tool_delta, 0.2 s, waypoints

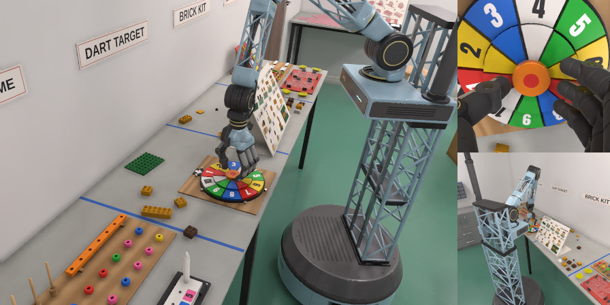R 67 762 1112, 0 100 0, 81 0 -58, 58, tips 0 -41 175, 30 40 178, 0 40 178, -30 39 178. Base. Camera 826, 3 53 85, 100 -6 0

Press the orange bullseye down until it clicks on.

R500500500498500501496t500503500i500496500m500497500r500497500 B500500500
